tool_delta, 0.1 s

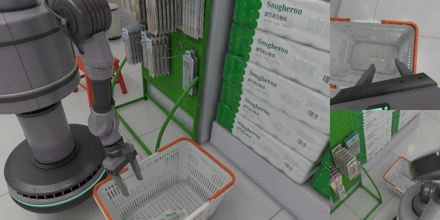R -119 713 525, 28 94 -19, -55 0 -84, 68. Camera 1023, 0 59 81, 100 0 0

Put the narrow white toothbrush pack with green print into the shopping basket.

R507500456500500500500
